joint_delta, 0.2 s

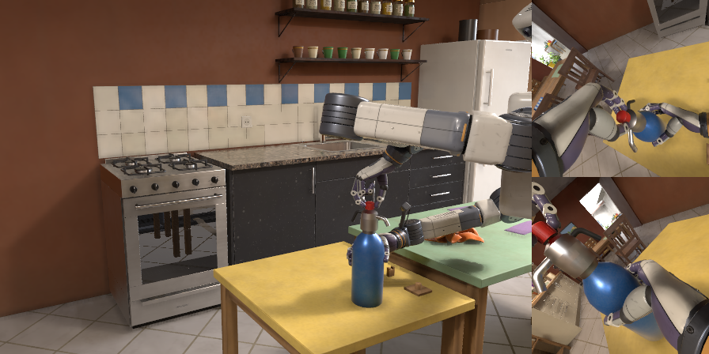R joints 26 30 -57 83 134 -29 -18, 478 36 139, -33 92 -21, 94 34 0, 86, tips 15 -2 125, 21 101 125, 4 97 126, -13 97 122, -28 95 107. L joints 98 21 -103 119 60 -96 120, 477 37 302, 0 0 -100, -94 -35 0, 21, tips 15 -29 124, 24 -64 125, 6 -65 125, -10 -40 66, -21 -39 60. Torso joints 764. Base. Camera -151 1212 641, 64 -74 -20, -76 -65 -1

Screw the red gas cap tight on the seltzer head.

R502501497500499501504485t500530500i500492502m500488499r500495500l500501499 L502514497509489528458482t501488497i499505498m500508498r500500497l500500497 B500500500
